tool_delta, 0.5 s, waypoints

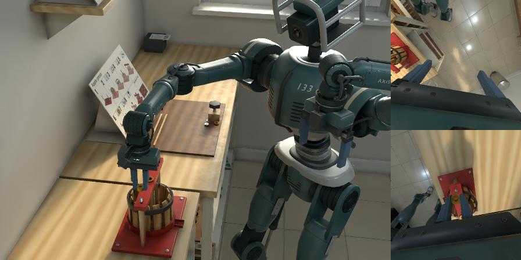R -148 910 1182, 0 100 1, -99 0 16, 19. L 310 678 1023, 0 100 0, 59 0 -81, 110. Base. Camera 1158, 1 52 85, 100 -1 0

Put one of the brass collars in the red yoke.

R499502506499501500481 L500500500 B500500500
